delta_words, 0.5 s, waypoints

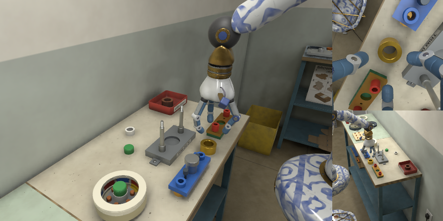R 132 340 548, -1 100 1, -85 -1 52, 59, tips 0 -38 146, 33 19 146, -32 18 147. Base. Camera 431, 0 47 88, 100 0 0

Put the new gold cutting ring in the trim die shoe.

R left 5 down 67 tipaway 0 open 1t500500500i500500500m499501499 B500500500
